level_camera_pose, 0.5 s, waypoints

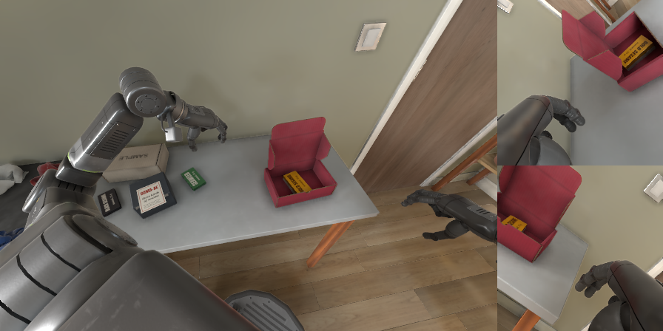R 438 460 224, -15 95 28, -22 -31 92, 70, tips 15 4 124, 24 89 126, 6 89 125, -10 41 67, -21 39 59. L -128 352 418, -10 97 20, -86 1 -50, 70, tips 15 -4 125, 24 -89 126, 6 -89 126, -10 -40 66, -22 -39 59. Base. Head 31 45. Camera 1378, -2 74 68, 100 2 0
R610615306485595528478469592070t500500500i500500500m500500500r500500500l500500500 L468588355490597520414501450070t500500500i500500500m500500500r500500500l500500500 B500500500 E500500

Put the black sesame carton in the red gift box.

L422597360488598518416500445070r500500499
